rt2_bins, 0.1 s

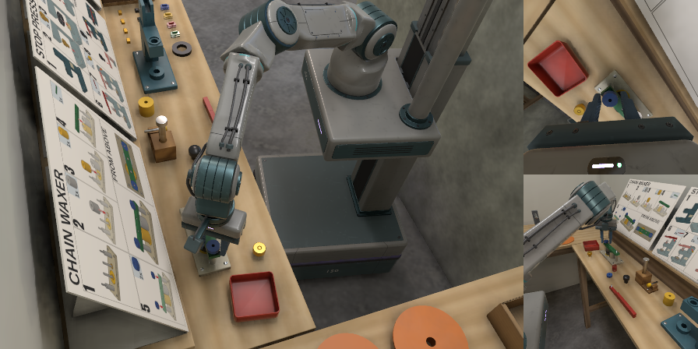R 487 512 77, 0 0 -100, 91 -41 0, 36. Camera 551 1019 996, -16 -58 -79, -99 13 10

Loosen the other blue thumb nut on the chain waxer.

0 128 128 128 128 128 121 172
